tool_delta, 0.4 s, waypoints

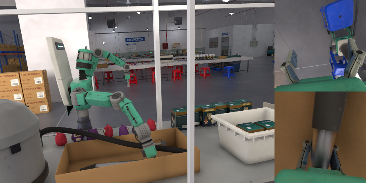R 75 622 867, 33 90 -29, -9 -28 -96, 0. L -129 391 2059, 0 100 0, 18 0 -98, 116. Base. Camera 646, -1 22 98, 100 6 0

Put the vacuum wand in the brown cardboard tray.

R500499499500500500540 L500500500
